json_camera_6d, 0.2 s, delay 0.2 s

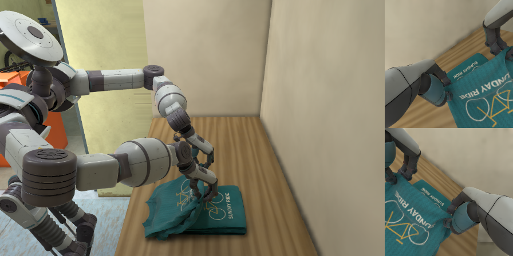R 36 275 1177, -9 88 47, 99 1 16, 1, tips 26 51 151, 30 75 155, 6 70 153. L 36 179 1355, -9 87 48, -100 -10 -1, 3, tips 20 -49 152, 31 -73 154, 6 -72 154. Base. Camera 994, -1 -88 -48
{"right": {"position": [0.036, 0.275, 1.177], "rotation": [-0.137, -0.481, 0.866, 0.987, 0.012, 0.162], "gripper": 0.001, "thumb": [0.026, 0.051, 0.151], "index": [0.030, 0.075, 0.155], "middle": [0.006, 0.070, 0.153]}, "left": {"position": [0.036, 0.179, 1.355], "rotation": [-0.040, 0.481, -0.876, -0.995, -0.098, -0.008], "gripper": 0.003, "thumb": [0.020, -0.049, 0.152], "index": [0.031, -0.073, 0.154], "middle": [0.006, -0.072, 0.154]}, "base": [0.000, 0.000, 0.000]}

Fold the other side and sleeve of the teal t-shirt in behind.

{"right": {"position": [0.072, 0.297, 1.191], "rotation": [-0.137, -0.485, 0.864, 0.984, 0.036, 0.176], "gripper": 0.000, "thumb": [0.025, 0.074, 0.141], "index": [0.029, 0.054, 0.147], "middle": [0.007, 0.065, 0.150]}, "left": {"position": [0.072, 0.201, 1.369], "rotation": [-0.036, 0.482, -0.876, -0.993, -0.115, -0.023], "gripper": 0.000, "thumb": [0.025, -0.074, 0.141], "index": [0.030, -0.054, 0.147], "middle": [0.006, -0.063, 0.150]}, "base": [0.000, 0.000, 0.000]}
